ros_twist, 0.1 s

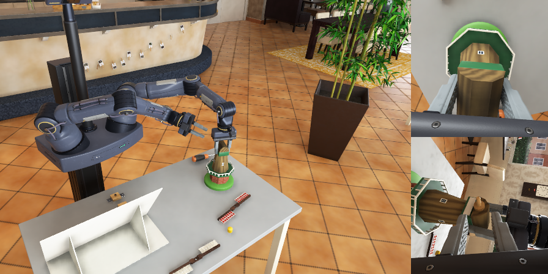R 458 359 242, 89 37 -28, 18 28 94, 30. L 587 354 199, 0 0 -100, -55 -84 0, 51. Base. Camera 1297 -647 1018, -54 66 -52, 75 66 5

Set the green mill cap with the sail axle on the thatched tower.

right_twist: {linear: {x: 0.000, y: 0.000, z: 0.000}, angular: {x: 0.00, y: 0.00, z: 0.00}}
right_gripper: {position: 0.030}
left_twist: {linear: {x: 0.000, y: 0.000, z: 0.000}, angular: {x: 0.00, y: 0.03, z: 0.00}}
left_gripper: {position: 0.073}
cmd_vel: {linear: {x: 0.000, y: 0.000}, angular: {z: 0.00}}
